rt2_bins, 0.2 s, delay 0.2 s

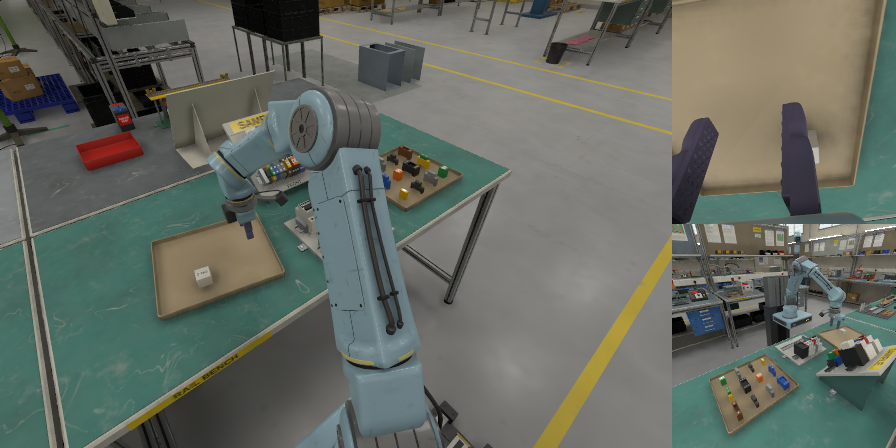R 596 -77 109, 0 0 -100, -99 15 0, 45. Base. Camera 5 131 653, 58 -48 -66, -63 -77 0

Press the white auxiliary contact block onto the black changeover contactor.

0 128 163 120 128 128 123 96 128 128 128
